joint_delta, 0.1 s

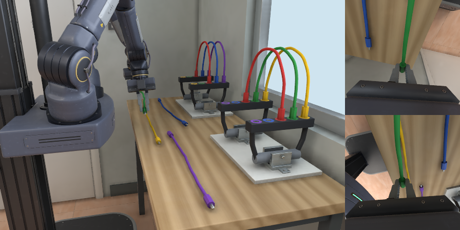R joints -57 58 -4 104 -26 51 -7, 299 68 79, 5 -29 -96, 99 -10 8, 15. L joints 30 20 -14 122 -66 23 -66, 300 489 79, 4 31 -95, -99 -11 -8, 15. Torso joints 503. Base. Camera 185 -989 376, 20 93 -30, 98 -22 -1

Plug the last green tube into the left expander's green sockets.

R513430491539499440518485 L629454632452775551243485 B500500500
